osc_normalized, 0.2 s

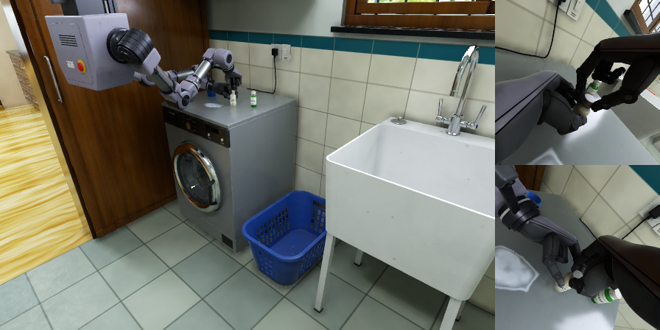R 639 -157 937, 0 0 -100, 97 26 0, 14, tips 15 33 123, 22 60 125, 5 63 125, -11 40 59, -27 37 54. L 643 -153 902, -33 -83 -45, -93 37 -1, 22, tips 15 -30 124, 22 -67 126, 5 -66 125, -12 -43 56, -28 -40 51. Base. Camera -657 -1254 1384, 69 54 -48, 60 -80 -3

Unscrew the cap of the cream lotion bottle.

[0.000, 0.000, 0.000, 0.000, 0.000, 0.000, 0.71, -0.009, -0.078, 0.031, 0.003, 0.041, 0.016, 0.000, 0.050, 0.019, 0.000, 0.001, 0.006, 0.000, 0.000, 0.000, 0.000, 0.000, 0.000, 0.000, 0.000, 0.000, 0.85, 0.000, 0.000, 0.000, 0.000, 0.000, 0.000, 0.000, 0.000, 0.000, 0.000, 0.000, 0.000, 0.000, 0.000, 0.000, 0.000, 0.000, 0.000]
